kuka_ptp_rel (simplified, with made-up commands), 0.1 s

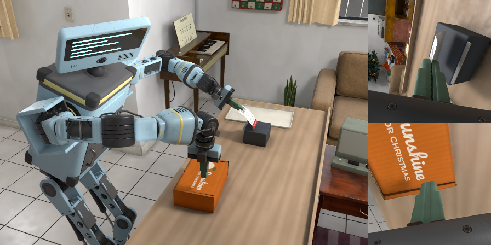R joints 129 20 -113 80 110 -77 -37, 561 -112 145, 0 0 -100, 100 1 0, 0. L joints 101 80 -89 113 36 -36 -31, 588 421 166, 87 -5 -50, -50 3 -87, 0. Torso joints 444. Base. Camera 858 -1157 935, -29 83 -47, 95 32 -2

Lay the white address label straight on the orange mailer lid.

R: PTP_REL {A1 0.01, A2 0.00, A3 -0.01, A4 0.07, A5 -0.01, A6 0.02, A7 0.06}
R: GRIP(2.9)
L: PTP_REL {A1 0.17, A2 -2.05, A3 -0.10, A4 3.22, A5 -2.92, A6 -4.75, A7 4.09}
L: GRIP(4.1)
